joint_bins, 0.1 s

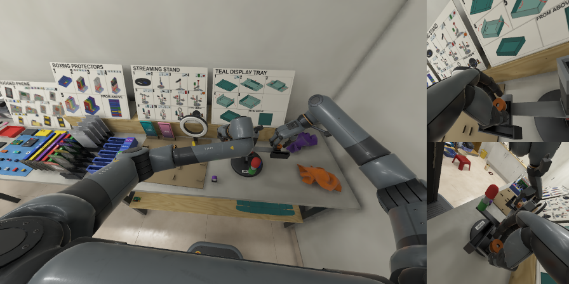R joints 41 52 -32 78 99 -88 -79, 579 -265 176, 1 1 -100, -19 98 1, 30, tips 16 23 123, 26 70 125, 6 70 125, -13 40 63. L joints 52 20 -66 92 19 -101 103, 578 -16 176, 0 -1 -100, -86 -52 1, 31, tips 17 -23 124, 26 -71 125, 6 -70 124, -13 -40 67. Torso joints 757. Head 6 50. Camera 128 7 707, 64 7 -77, 10 -99 0

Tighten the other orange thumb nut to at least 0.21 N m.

128 128 128 127 128 128 128 80 128 128 128 128 128 128 128 128 128 128 128 129 128 128 128 127 128 128 128 83 128 128 128 128 128 128 128 128 128 128 128 128 128 128 128
